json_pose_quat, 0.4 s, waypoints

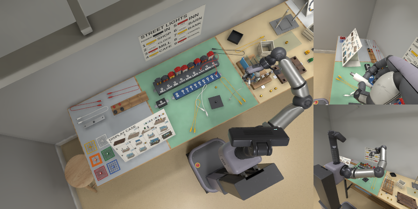R 355 -236 481, -45 33 -83, 58 81 1, 1, tips 16 29 90, 16 47 91, 6 38 53, -9 37 47. Base. Camera 129 319 1687, 28 -4 -96, -45 -89 -9
{"arm": {"position": [0.355, -0.236, 0.481], "rotation": [0.274, -0.291, -0.912, -0.092], "gripper": 0.001, "thumb": [0.016, 0.029, 0.090], "index": [0.016, 0.047, 0.091], "middle": [0.006, 0.038, 0.053], "ring": [-0.009, 0.037, 0.047]}, "base": [0.000, 0.000, 0.000]}

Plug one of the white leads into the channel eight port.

{"arm": {"position": [0.401, -0.269, 0.380], "rotation": [0.164, -0.191, -0.966, -0.059], "gripper": 0.000, "thumb": [0.017, 0.044, 0.081], "index": [0.018, 0.033, 0.082], "ring": [-0.009, 0.036, 0.047]}}
